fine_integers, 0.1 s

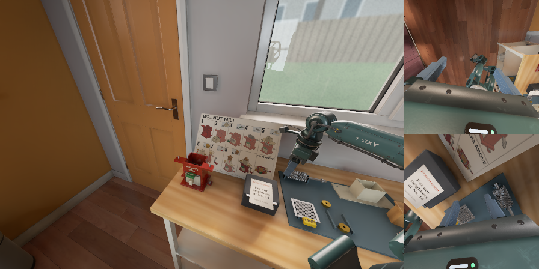R 368 -504 128, 12 7 -99, 47 -88 -1, 58. L 267 469 427, 0 0 -100, 50 -87 0, 110. Base. Head -21 29. Camera 114 -33 501, 82 -32 -48, -36 -93 0
36820,-50443,12763,-29999,-7519,-2106,5837,26746,46904,42650,30334,8091,43,11000,0,0,0,-3700,4982

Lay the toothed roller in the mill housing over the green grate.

36784,-56669,11862,-29062,-10340,-2138,5837,26759,46908,42633,30342,8093,40,11000,-2,-3,0,-3697,4982
